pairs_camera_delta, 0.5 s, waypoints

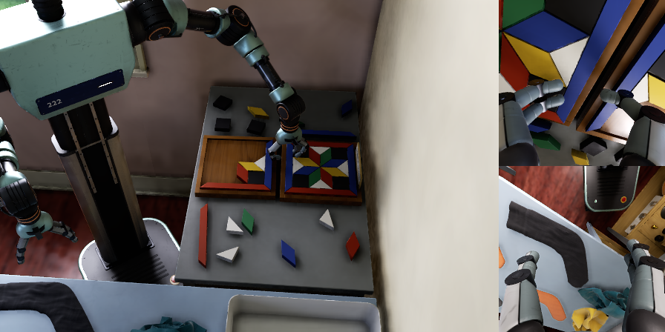R -565 227 1443, 1 66 76, 85 -40 34, 126, tips 0 -75 146, 12 74 147, -12 74 147. L 134 -32 1822, 0 66 75, -95 24 -20, 48, tips 0 34 130, 12 -32 131, -12 -32 130. Base. Camera 1402, -1 -66 -75

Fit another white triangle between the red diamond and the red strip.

R: position x=+0 y=+0 z=+0 | L: position x=+97 y=-10 z=+15 rotation rx=+0.1 ry=-13.6 rz=-16.1 grip=+1 thumb thumb_x=+0 thumb_y=-1 thumb_z=+0 index index_x=+0 index_y=-1 index_z=+0 middle middle_x=+0 middle_y=+0 middle_z=+0 | base forward=+0 left=+0 turn_left=+0.0
